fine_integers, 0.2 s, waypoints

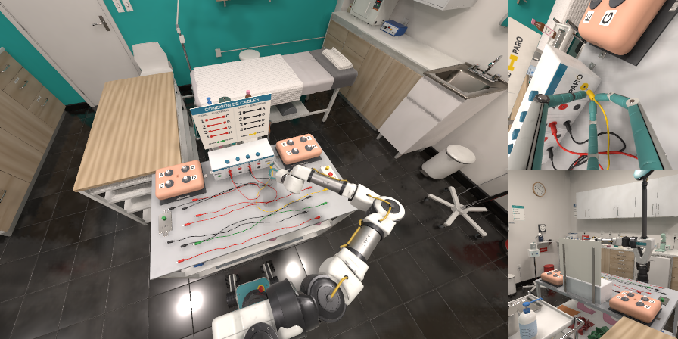R 694 -297 59, 77 7 -63, -63 -6 -78, 14, tips 0 -22 199, 8 6 200, -8 4 200. Base. Camera 150 -29 969, 53 -14 -84, -27 -96 0
69448,-29709,5870,-17524,16051,-7651,1387,0,-2185,19932,786,563,20044,-754,391,20021,0,0,0

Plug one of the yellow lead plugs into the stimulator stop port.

70433,-29516,5387,-17600,15915,-7595,0,0,-2230,20004,-72,472,19770,60,283,19743,-3,-32,-1
